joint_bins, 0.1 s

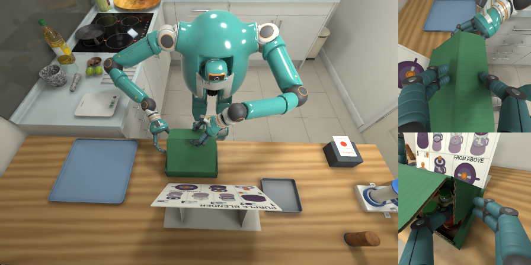R joints 25 72 -40 123 13 -25 146, 494 -219 105, 78 45 -43, 50 -86 0, 29, tips 0 -24 145, 12 24 147, -12 22 146. L joints 75 38 -57 97 90 -56 66, 464 -90 179, 4 -71 -71, -100 -1 -5, 56, tips 0 37 146, 12 -36 146, -12 -36 146. Torso joints 479. Base. Camera 889 -41 882, -53 -3 -85, -4 100 -1

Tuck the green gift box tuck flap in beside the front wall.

121 131 132 132 126 129 129 60 128 128 128 128 128 128 128 128 128 128 128 128 128 128 128 128 114 128 128 128 128 128 128 128 128 128 128 128 128 128
